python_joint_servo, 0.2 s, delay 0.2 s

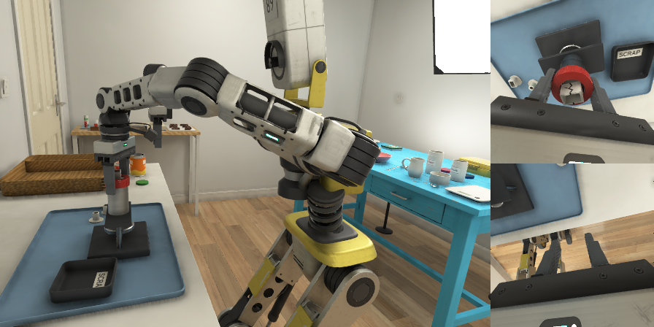R joints 143 65 -126 112 -67 94 -141, 373 -309 233, 0 0 -100, 4 -100 0, 42. L joints 115 -13 -120 55 -48 78 32, 480 -94 165, 0 0 -100, 42 91 0, 56. Torso joints 352. Base. Camera 419 710 431, -31 -92 -25, -95 31 6
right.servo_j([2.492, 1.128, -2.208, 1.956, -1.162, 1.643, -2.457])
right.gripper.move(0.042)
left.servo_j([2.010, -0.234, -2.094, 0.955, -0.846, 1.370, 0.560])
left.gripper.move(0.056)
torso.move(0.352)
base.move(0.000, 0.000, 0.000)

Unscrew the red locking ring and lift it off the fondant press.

right.servo_j([2.492, 1.127, -2.207, 1.954, -1.161, 1.643, -2.457])
left.servo_j([2.015, -0.238, -2.106, 0.947, -0.831, 1.368, 1.395])
left.gripper.move(0.046)
